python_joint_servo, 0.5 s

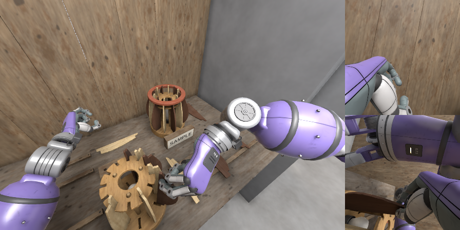R joints 87 53 -76 126 132 -59 -129, 284 2 242, 12 79 -61, -98 20 6, 1, tips 15 38 124, 24 54 125, 6 54 126, -10 43 56. L joints 19 30 2 117 1 -35 77, 561 292 206, 78 -37 -51, -61 -64 -46, 14, tips 18 -26 107, 17 -68 108, 6 -44 74, -10 -40 66. Torso joints 478. Base. Camera 147 -4 558, 77 -4 -64, -5 -100 0
right.servo_j([1.510, 0.928, -1.318, 2.202, 2.300, -1.038, -2.256])
right.gripper.move(0.001)
right.move_thumb(0.015, 0.038, 0.124)
right.move_index(0.024, 0.054, 0.125)
right.move_middle(0.006, 0.054, 0.126)
right.move_ring(-0.010, 0.043, 0.056)
left.servo_j([0.329, 0.526, 0.033, 2.037, 0.009, -0.610, 1.341])
left.gripper.move(0.014)
left.move_thumb(0.018, -0.026, 0.107)
left.move_index(0.017, -0.068, 0.108)
left.move_middle(0.006, -0.044, 0.074)
left.move_ring(-0.010, -0.040, 0.066)
torso.move(0.478)
base.move(0.000, 0.000, 0.000)

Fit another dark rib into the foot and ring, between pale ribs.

right.servo_j([1.475, 0.902, -1.332, 2.191, 2.258, -1.001, -2.272])
right.gripper.move(0.000)
right.move_thumb(0.016, 0.050, 0.120)
right.move_index(0.023, 0.047, 0.123)
right.move_middle(0.005, 0.047, 0.122)
left.move_index(0.017, -0.067, 0.107)
